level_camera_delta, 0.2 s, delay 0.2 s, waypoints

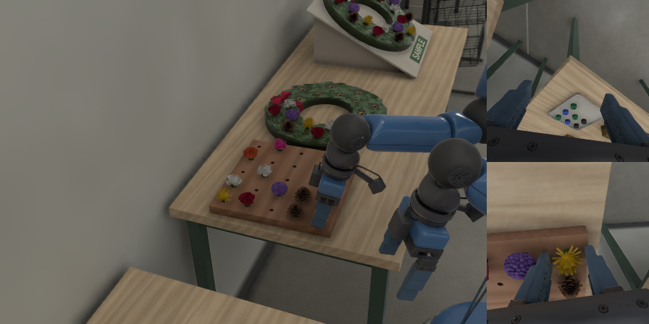R 110 831 950, -24 97 7, -27 0 -96, 46. L 209 731 682, -30 95 -2, 8 0 -100, 94. Base. Camera 1618, -4 58 81, 100 7 0

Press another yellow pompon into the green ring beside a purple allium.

R500500500500500500480 L500500500 B500500500
